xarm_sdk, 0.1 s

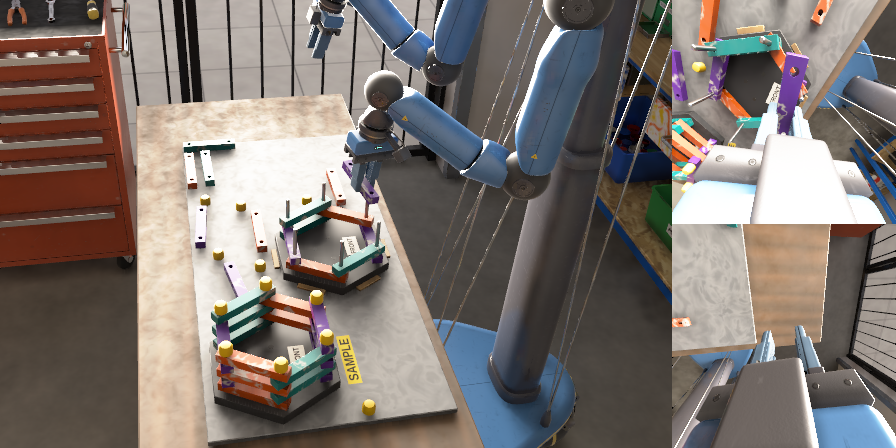R 397 -438 1114, 24 -16 -96, 15 -97 20, 32. L 385 66 1055, 11 -6 -99, -96 -25 -9, 21. Base. Camera 743 1385 2020, -18 -76 -62, -98 19 4
right.set_servo_cartesian([397.4, -438.2, 1113.9, 168.3, -11.8, 11.3])
right.set_gripper_position(289)
left.set_servo_cartesian([385.2, 65.6, 1054.8, -174.8, -4.7, -75.8])
left.set_gripper_position(189)
base.move(0.0, 0.0, 0.0)

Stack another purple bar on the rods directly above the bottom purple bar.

right.set_servo_cartesian([397.3, -438.1, 1114.0, 168.3, -11.8, 11.3])
left.set_servo_cartesian([373.4, 89.4, 1051.5, -174.5, -3.3, -83.8])
left.set_gripper_position(0)
base.move(-0.1, 0.2, 0.0)
